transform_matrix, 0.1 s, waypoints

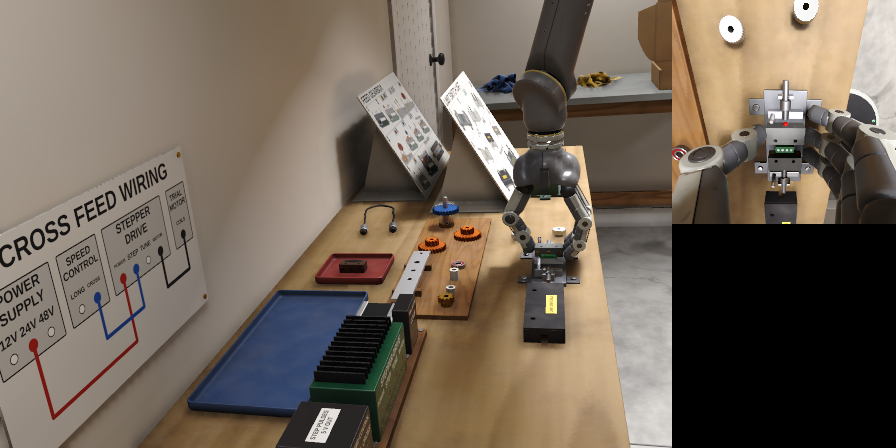R 483 -146 41, 0 0 -100, -93 -37 0, 45, tips 0 -33 176, 30 37 178, 0 35 179, -30 38 178. Base. Camera -36 990 520, 64 -70 -32, -76 -64 -11
matrix: 0.369 -0.929 -0.002 0.483 -0.929 -0.369 -0.004 -0.146 0.003 0.003 -1.000 0.041; gripper: 0.045; thumb: 0.000 -0.033 0.176; index: 0.030 0.037 0.178; middle: 0.000 0.035 0.179; ring: -0.030 0.038 0.178
base: 0.000 0.000 0.000

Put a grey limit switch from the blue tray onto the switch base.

matrix: 0.355 -0.935 -0.001 0.483 -0.935 -0.355 -0.004 -0.146 0.004 0.003 -1.000 0.034; gripper: 0.030; thumb: 0.000 -0.029 0.175; index: 0.030 0.038 0.178; middle: 0.000 0.026 0.177
